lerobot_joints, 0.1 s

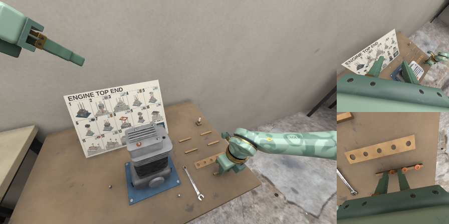R joints 92 52 -113 115 -132 77 26, 422 -242 22, 2 0 -100, 35 -94 0, 26. L joints 103 61 -48 117 -120 106 -9, 493 234 466, 58 -39 -71, -56 -83 0, 51. Torso joints 264. Base. Head 0 41. Camera 181 0 566, 75 0 -66, 0 -100 0
{"right_j1.pos": 91.6, "right_j2.pos": 52.1, "right_j3.pos": -112.5, "right_j4.pos": 114.8, "right_j5.pos": -131.7, "right_j6.pos": 77.4, "right_j7.pos": 25.8, "right_grip.pos": 23, "left_j1.pos": 103.1, "left_j2.pos": 61.2, "left_j3.pos": -47.8, "left_j4.pos": 117.4, "left_j5.pos": -119.8, "left_j6.pos": 106.1, "left_j7.pos": -9.3, "left_grip.pos": 46, "t1.pos": 263.5, "forward.pos": 0.0, "left.pos": 0.0, "turn_left.pos": 0.0, "pan.pos": 0.1, "tilt.pos": 41.4}

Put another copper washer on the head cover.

{"right_j1.pos": 91.5, "right_j2.pos": 52.1, "right_j3.pos": -112.5, "right_j4.pos": 114.6, "right_j5.pos": -131.7, "right_j6.pos": 77.3, "right_j7.pos": 25.7, "right_grip.pos": 0, "left_j1.pos": 103.1, "left_j2.pos": 61.2, "left_j3.pos": -47.8, "left_j4.pos": 117.4, "left_j5.pos": -119.9, "left_j6.pos": 106.1, "left_j7.pos": -9.3, "left_grip.pos": 46, "t1.pos": 263.5, "forward.pos": 0.0, "left.pos": 0.1, "turn_left.pos": 0.0, "pan.pos": 0.1, "tilt.pos": 41.4}
